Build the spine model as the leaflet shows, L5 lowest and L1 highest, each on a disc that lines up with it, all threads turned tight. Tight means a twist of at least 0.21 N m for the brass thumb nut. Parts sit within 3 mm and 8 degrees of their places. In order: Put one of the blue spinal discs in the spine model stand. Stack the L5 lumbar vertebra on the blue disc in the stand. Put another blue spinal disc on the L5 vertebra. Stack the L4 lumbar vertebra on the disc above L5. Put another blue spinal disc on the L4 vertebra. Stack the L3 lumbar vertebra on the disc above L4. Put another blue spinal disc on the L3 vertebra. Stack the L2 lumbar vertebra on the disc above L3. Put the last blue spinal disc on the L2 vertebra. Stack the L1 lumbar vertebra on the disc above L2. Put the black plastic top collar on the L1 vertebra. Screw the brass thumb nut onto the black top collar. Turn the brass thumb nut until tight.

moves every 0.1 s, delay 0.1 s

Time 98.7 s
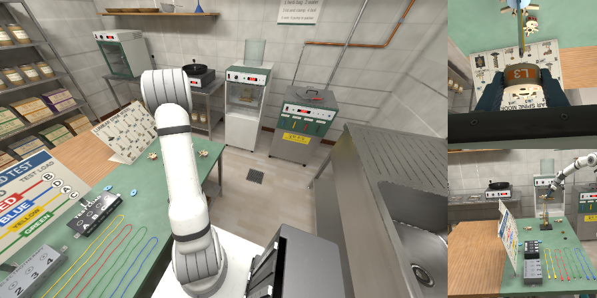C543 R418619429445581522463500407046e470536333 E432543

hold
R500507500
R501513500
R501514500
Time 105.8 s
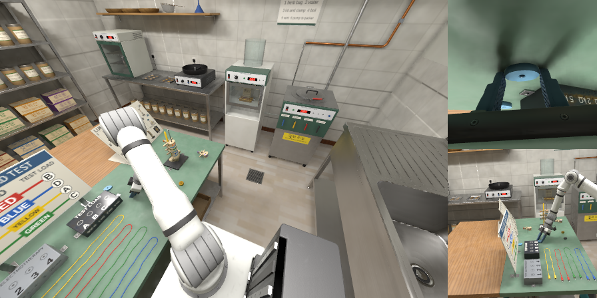C543 R368694367442581491516500401045e429563342 E432543

R507477510500501500500
R512471517500502500500
R516463524500504500500
R518456528500505500500
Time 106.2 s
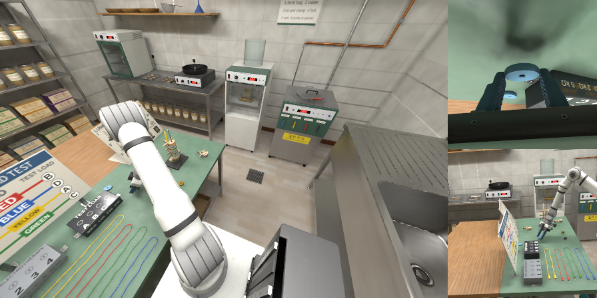C543 R371686371442581492514500401045e434558340 E432543

R519452529500506500500
R519450529500507500500
R517449528500508500500
R517448528500508500500
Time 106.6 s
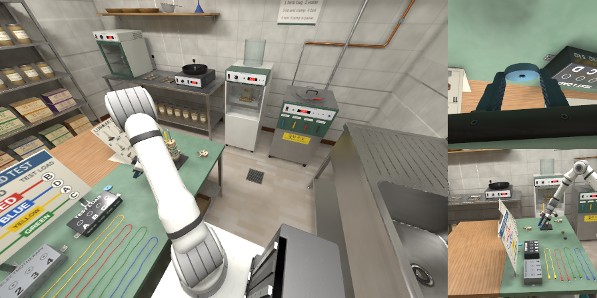C543 R379666383441581497506500400045e446547336 E432543

R517449527500509500500
R518449528500510500500
R520451529500511500500
R524453531500511500500
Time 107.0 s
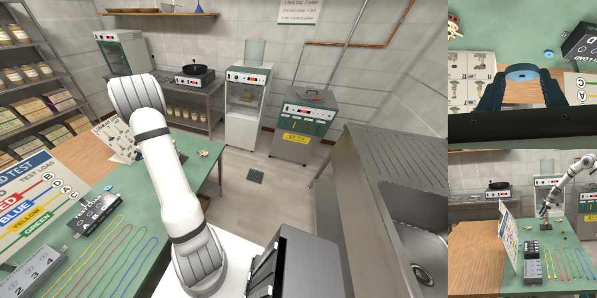C543 R388641396442581506490500400045e457536328 E432543

R528459533500511500500
R532464536500511500500
R535472540500511500500
R538479541500510500500
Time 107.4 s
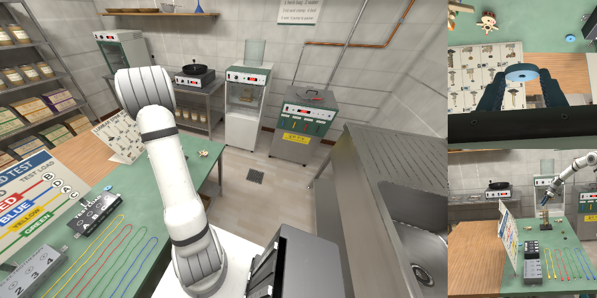C543 R398626409443581514476500403045e463534326 E432543

R536487538501507500500
R532492532501505500500
R524497523500504500500
R516500516
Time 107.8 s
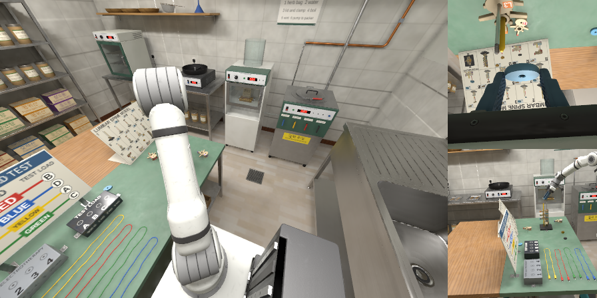C543 R415619426445581521465500406045e469536332 E432543

R508501508
hold
hold
hold
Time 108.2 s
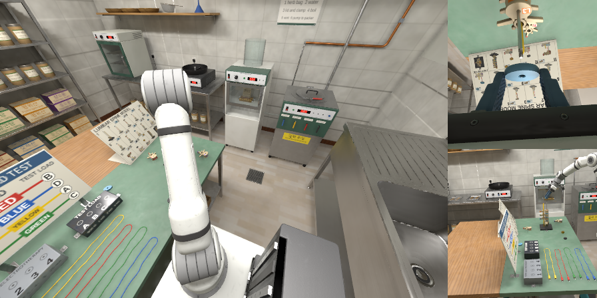C543 R418620429445581521464500407045e470537333 E432543

R500506500500501500500
R500512500
R500513500
R500511500
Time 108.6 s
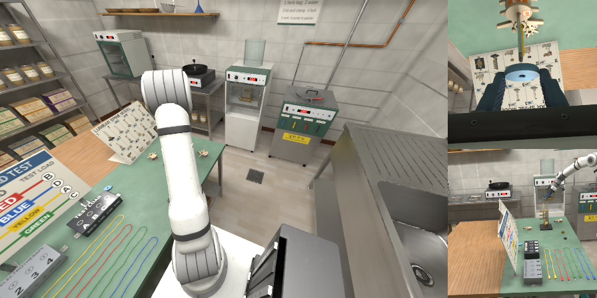C543 R418622429445581522463500407045e470537334 E432543

R500511500
R500514500
R500524500
R500533500
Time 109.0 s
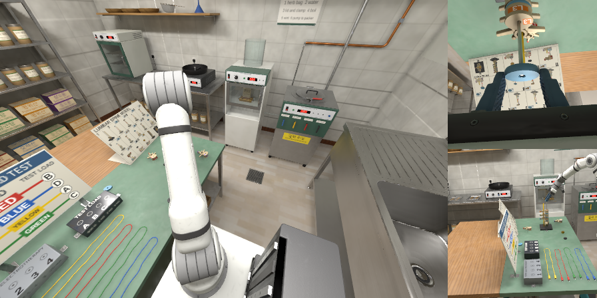C543 R418627429445581522463500407045e469538336 E432543

R500540499
R500539500
R500530499
R500519500
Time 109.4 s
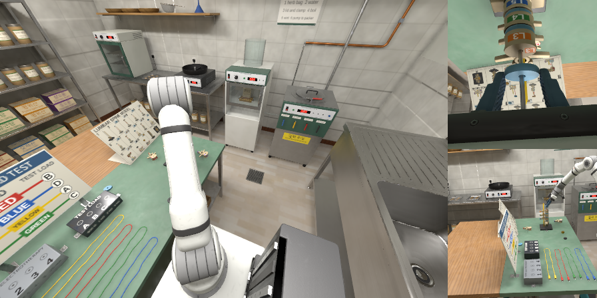C543 R418643429445581522463500407045e468543342 E432543

R500510500
R500506500
hold
hold
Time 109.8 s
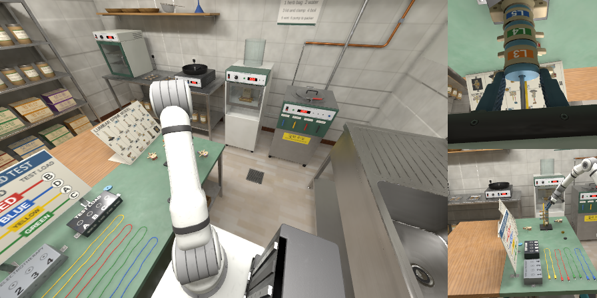C543 R418648429445581522463500407045e467545344 E432543

R500502500500500499517
hold
R500501500
hold
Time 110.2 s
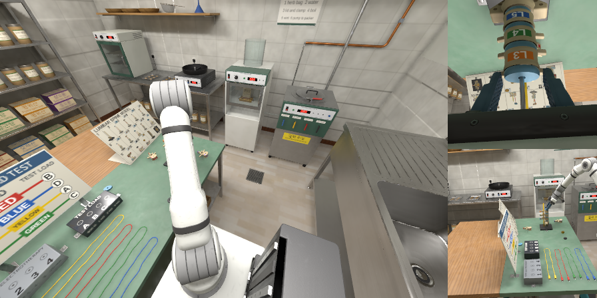C543 R418649429446581522463500407057e467546344 E432543

R502498499
R509495496
R517492493
R521492493
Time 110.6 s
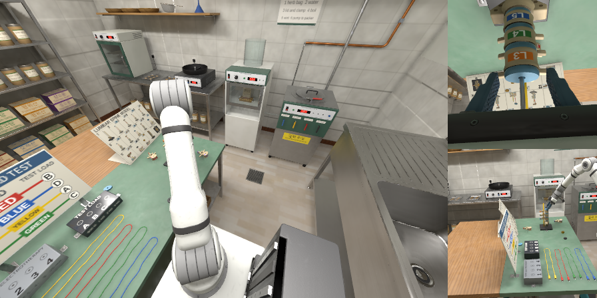C543 R419648428446581522463500407062e468545343 E432543

R523495495
R528504499500500501500
R536512502
R545520505500499501500
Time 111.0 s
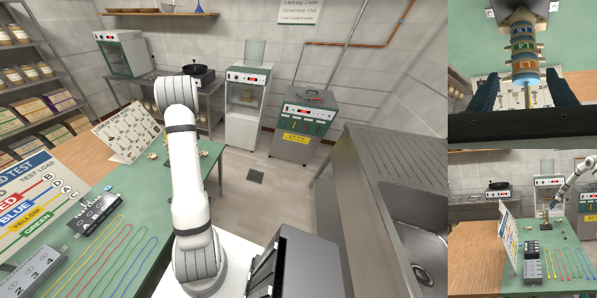C543 R431647427445581522463500407062e475543343 E432543

R550524508500499501500
R550530511
R547535515500501500500
R542540518500502499500
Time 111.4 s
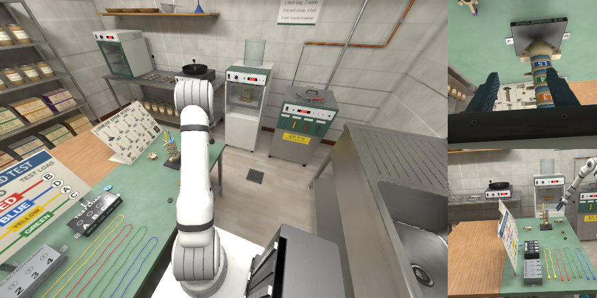C543 R449657430444580522463500407062e483548348 E432543

R537542521500503498500
R532541521500503498500
R527537519500503499500
R520529514
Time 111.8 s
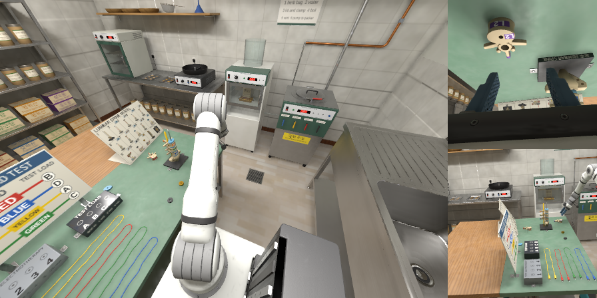C543 R465674438446581523460500408062e491561359 E432543

R512520509
R506510505
hold
hold
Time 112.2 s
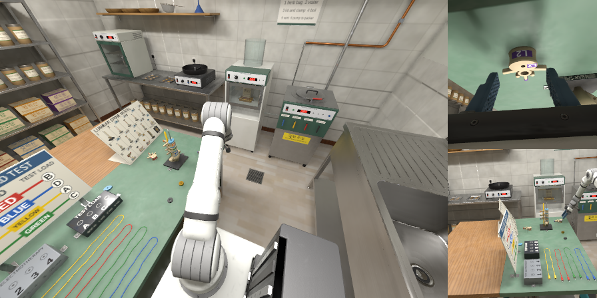C543 R472683443446581524459500409062e495569364 E432543

hold
hold
R495508501500499500500
R490516502500498500500
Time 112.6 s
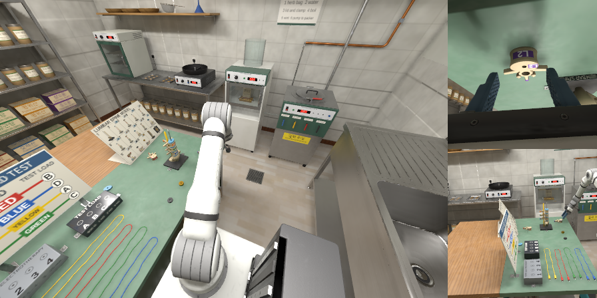C543 R471683443446581524459500409062e494570365 E432543

R488522503500498500500
R489521504500498500500
R491517503
R494512502500500500460
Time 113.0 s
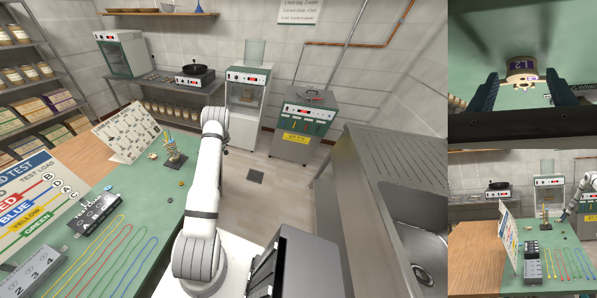C543 R467691444446581523462500408062e493576368 E432543

R497506501500500500460
R499502500500500500460
R500500500500500500460
R500500499500500500490
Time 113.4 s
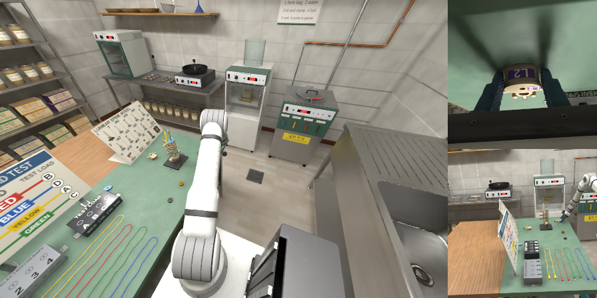C543 R465695445446581522462500408045e492578369 E432543

R501500499500500500490
R501498500500500500490
R500491500
R498481500
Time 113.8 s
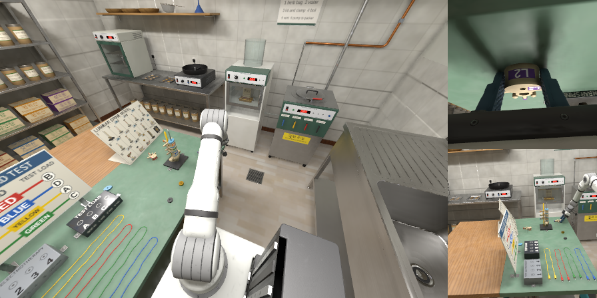C543 R466694444446581522462500408045e492578369 E432543

R495469499
R491458498
R487450496500499500500
R485445495
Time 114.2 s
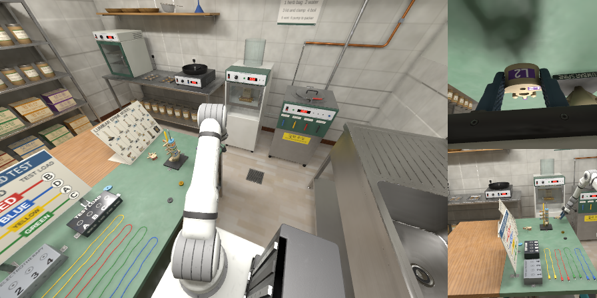C543 R463680444446581522462500408045e489566363 E432543

R485443494500498500500
R485442494
R485443493
R484443492500499501500
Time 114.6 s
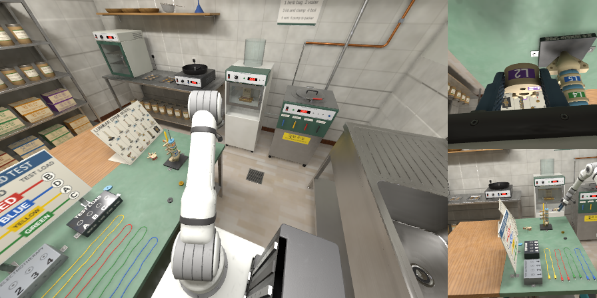C543 R457655441446581522463501407045e485552352 E432543

R483444491
R480445490500499500500
R473449489
R466454488
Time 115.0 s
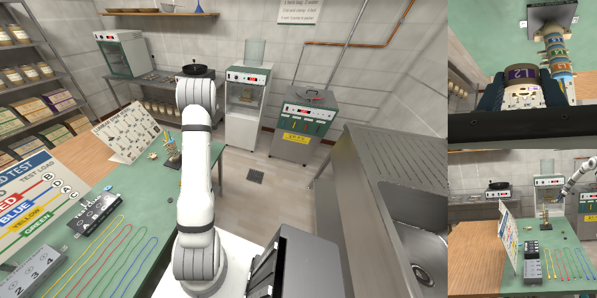C543 R449632437445581521464501407045e481541341 E432543

R457465487
R451476486
R452488488500501501500
R458496492
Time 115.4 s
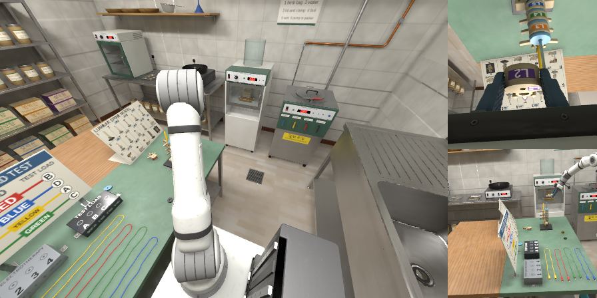C543 R430619431445581521464500407045e474536334 E432543

R469501495
R479503496
R490502498500500500500
hold
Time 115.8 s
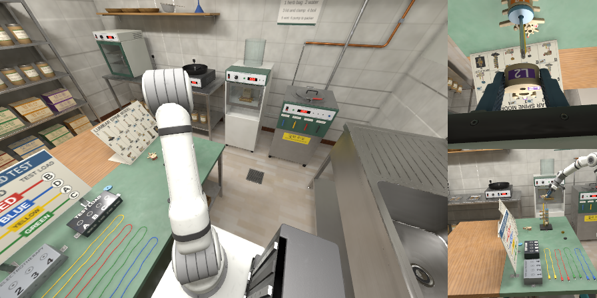C543 R419619429445581521464500407045e470536333 E432543

R500500500
hold
R500501500
R500506500
R500511500
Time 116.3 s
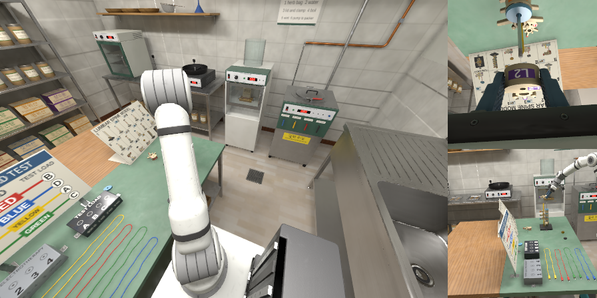C543 R418620429445581522464500407045e470537333 E432543

R500512500
R500511500
R501511500
R500513500
